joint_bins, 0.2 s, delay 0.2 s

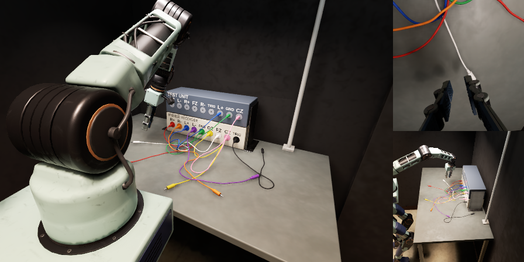R joints 0 61 33 66 -11 55 -74, 627 271 91, -4 33 -94, -99 -11 1, 26. Torso joints 347. Base. Camera -157 -224 444, 88 28 -39, 31 -95 3

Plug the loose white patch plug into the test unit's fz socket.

124 132 131 122 125 135 116 48 128 128 128 128
